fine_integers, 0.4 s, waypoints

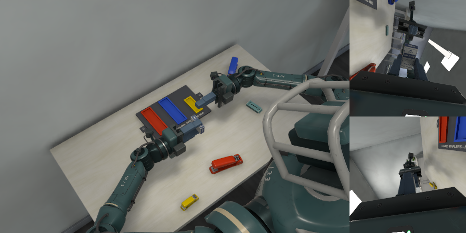R 492 -34 146, 1 100 -1, 1 -1 -100, 0. L 425 28 147, -2 -100 0, 1 0 100, 31. Base. Camera -68 467 1124, 47 -34 -81, -59 -81 -1
49241,-3379,14642,-15759,0,-184,0,42528,2795,14654,15690,-100,-238,3062,0,0,0

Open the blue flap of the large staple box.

47039,-796,14837,-15761,448,-646,40,42519,2742,14621,15705,-141,-194,2987,45,-14,3
